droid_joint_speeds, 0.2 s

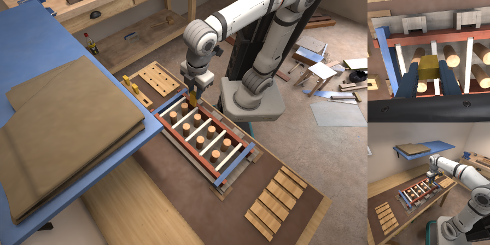R joints 59 -3 102 0 80 -11, 261 -336 183, 0 -1 -100, 74 67 -1, 29. Torso joints 300. Base. Camera 671 -382 683, -49 0 -87, 2 100 -1

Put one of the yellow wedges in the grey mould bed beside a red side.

[-0.45, -0.31, 0.36, 0.01, -0.06, 0.41, 1.00, 0.000, 0.000, 0.000, 0.00]
